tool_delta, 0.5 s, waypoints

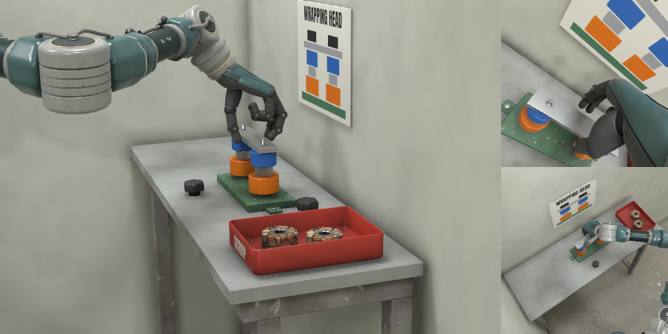R -4 342 1476, 3 100 1, 96 -3 29, 46, tips 15 16 125, 23 77 125, 7 77 125, -10 40 64, -22 39 59. Base. Camera 455, -1 26 96, 100 3 0

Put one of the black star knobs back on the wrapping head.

R501501471501500501501t500500500i500500500m500500500r500500501l500500500 B500500500
